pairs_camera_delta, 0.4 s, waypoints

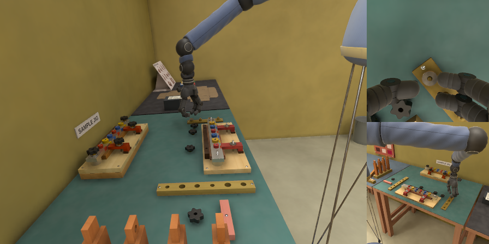R 43 -37 1145, 9 93 36, 70 -32 64, 22, tips 0 -23 158, 15 22 161, -15 22 160. Camera 426, -9 -93 -36

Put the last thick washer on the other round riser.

position x=+1 y=+19 z=+10 grip=-1 thumb thumb_x=+0 thumb_y=+2 thumb_z=+0 index index_x=+0 index_y=-2 index_z=-1 middle middle_x=+0 middle_y=-2 middle_z=+0
